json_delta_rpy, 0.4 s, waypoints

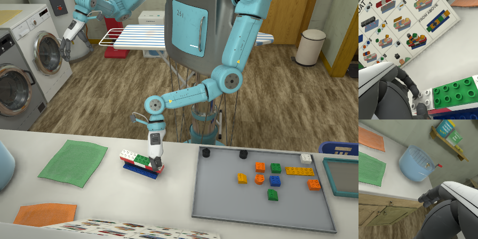R 475 -309 283, 0 0 -100, 100 0 0, 96, tips 15 -12 123, 21 106 124, 4 106 125. L 519 239 49, -1 4 -100, -64 -77 -3, 9, tips 18 -30 106, 18 -63 108, 7 -45 63. Base. Camera 823 729 794, -48 -56 -68, -73 68 -5

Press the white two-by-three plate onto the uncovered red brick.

{"right": {"position": {"x": 1.1, "y": 0.5, "z": -0.4}, "rotation": {"roll": 0.0, "pitch": 0.1, "yaw": 0.0}}, "left": {"position": {"x": -3.9, "y": 0.1, "z": -16.5}, "rotation": {"roll": 0.1, "pitch": 1.1, "yaw": -0.1}, "grip": 0.00, "thumb": {"thumb_x": 1.0, "thumb_y": -9.9, "thumb_z": -4.0}, "index": {"index_x": 2.1, "index_y": 12.1, "index_z": -5.1}, "middle": {"middle_x": 0.0, "middle_y": 0.0, "middle_z": -0.1}}, "base": {"forward": 0.0, "left": 0.1, "turn_left": 0.0}}
